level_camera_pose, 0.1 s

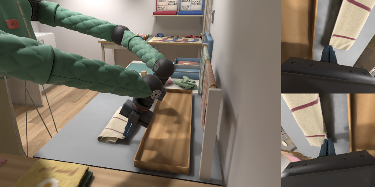R -56 457 728, -40 91 9, 88 41 -24, 2. L 15 457 954, -40 91 9, -89 -41 21, 2. Base. Camera 494, 0 38 93, 100 1 0
R486614432460591509588541476002 L504614489460591509411459521002 B500500500

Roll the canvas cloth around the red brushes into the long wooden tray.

R486616432458590509587543477000 L504616489458590509412457521000
